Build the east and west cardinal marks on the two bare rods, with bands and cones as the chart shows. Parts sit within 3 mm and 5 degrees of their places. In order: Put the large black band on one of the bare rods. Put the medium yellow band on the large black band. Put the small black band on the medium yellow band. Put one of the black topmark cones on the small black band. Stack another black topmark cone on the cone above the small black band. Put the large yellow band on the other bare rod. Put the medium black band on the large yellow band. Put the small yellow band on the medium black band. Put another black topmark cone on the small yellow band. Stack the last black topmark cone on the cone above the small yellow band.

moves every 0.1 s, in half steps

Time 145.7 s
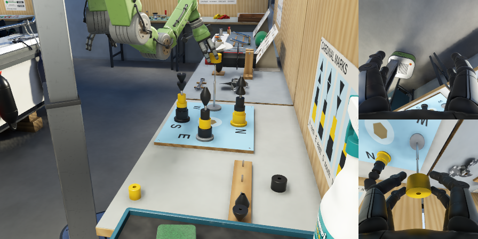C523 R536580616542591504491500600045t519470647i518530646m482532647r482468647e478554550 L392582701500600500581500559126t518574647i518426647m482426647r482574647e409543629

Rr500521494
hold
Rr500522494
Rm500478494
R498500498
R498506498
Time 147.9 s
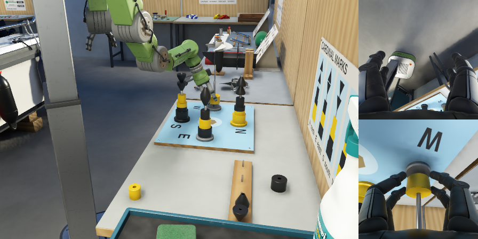C523 R536631616542591504491500600045t519470647i518530646m482532647r482468647e475565544 L392582701500600500581500559126t518574647i518426647m482426647r482574647e409543629

R498524496
R498508498m500474492
Rm500473492
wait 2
Rt500494500i500506500m500479494r500520494
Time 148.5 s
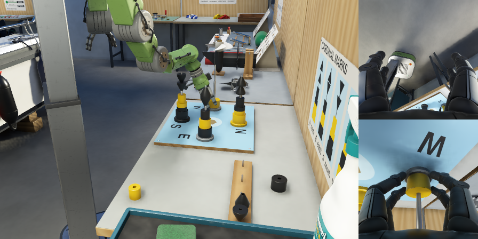C523 R536634616542591504491500600045t519470647i518530646m482532647r482468647e475565545 L392582701500600500581500559126t518574647i518426647m482426647r482574647e409543629

Rt500488500i500511500m500485496r500513496
Rt500484500i500516500m500493498r500506498
Rt500486500i500515500m500498499r500500499
Rm500502499r500498500
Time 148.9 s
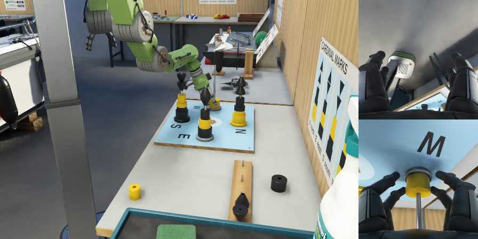C523 R536634616542591504491500600075t519454647i518545647m482532646r482467646e475565545 L392582701500600500581500559126t518574647i518426647m482426647r482574647e409543629

Rm500505500r500495500
Rm500508500r500493500
Rm500512501r500489501
Rm500512500r500489500
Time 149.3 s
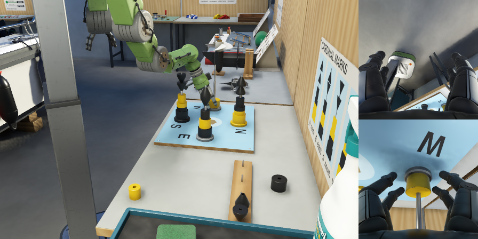C523 R536634616542591504491500600083t519450647i518550646m482540646r482459646e475565544 L392582701500600500581500559126t518574647i518426647m482426647r482574647e409543629

Rm500509500r500491500
hold
Rm500503500
R488494497
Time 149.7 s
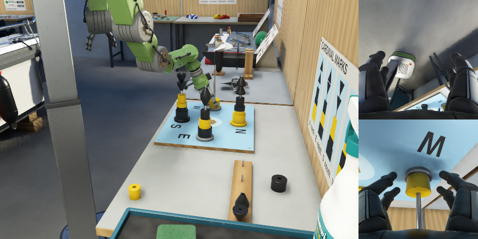C523 R536634616542591504491500600084t519450647i518550646m482549646r482451646e475565545 L392582701500600500581500559126t518574647i518426647m482426647r482574647e409543629

R468484495
R457466489
R459442488500498500500
R470420483500494500500
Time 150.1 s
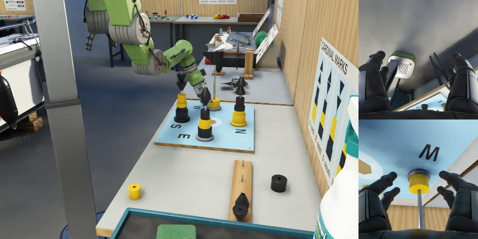C523 R528627614542591505490499599084t519450647i518550646m482550647r482451646e471567540 L392582701500600500581500559126t518574647i518426647m482426647r482574647e409543629

R478406476498492500500
R487400468498490500500
R494398463498490500500
R501400454498492500500
